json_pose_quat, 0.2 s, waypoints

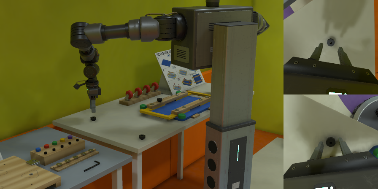R 417 -449 24, -1 0 -100, -81 58 1, 50. L 452 453 67, 0 0 -100, 95 -30 0, 50. Base. Camera -1431 1272 727, 83 -49 -28, -51 -86 0
{"right": {"position": [0.417, -0.449, 0.024], "rotation": [0.002, 0.459, -0.889, -0.004], "gripper": 0.050}, "left": {"position": [0.452, 0.453, 0.067], "rotation": [0.002, -0.807, -0.591, -0.001], "gripper": 0.050}, "base": [0.000, 0.000, 0.000]}

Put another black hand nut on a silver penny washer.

{"right": {"position": [0.417, -0.450, 0.017], "rotation": [0.001, 0.458, -0.889, -0.003]}, "left": {"position": [0.451, 0.453, 0.067]}}
